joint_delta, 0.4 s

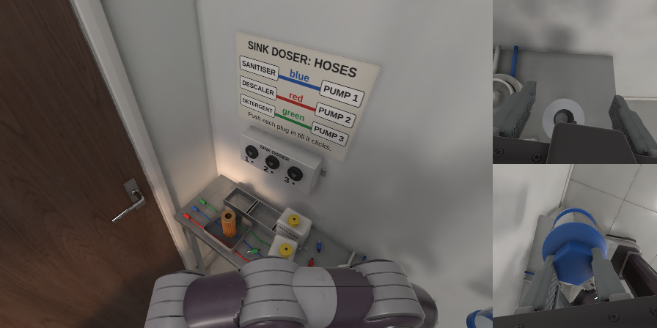R joints 33 26 19 83 0 51 -145, 433 -435 346, 1 0 -100, -93 -36 -1, 41. L joints -60 65 15 71 80 -28 -44, 438 -263 154, 64 -20 -74, -29 -96 1, 94. Torso joints 837. Base. Camera 14 36 936, 62 35 -70, 49 -87 0

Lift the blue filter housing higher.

R500500500500500501500460 L519530465505565554411489 B500500500
